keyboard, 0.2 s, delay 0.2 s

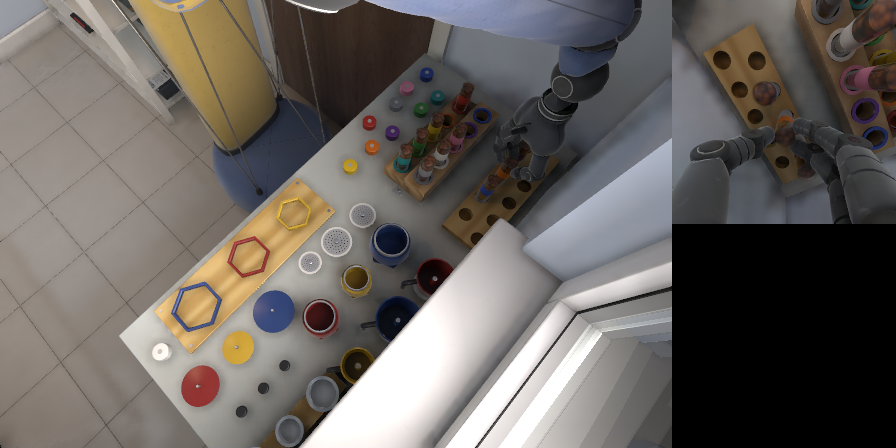R 349 765 422, -1 100 -1, -27 0 96, 21, tips 0 -24 177, 15 20 178, -15 19 179. Base. Camera 1655, -4 94 35, 100 4 0

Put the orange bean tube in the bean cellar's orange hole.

> r6 x17 thumb 0 5 -2 index 0 -3 -1 middle 0 -2 -1
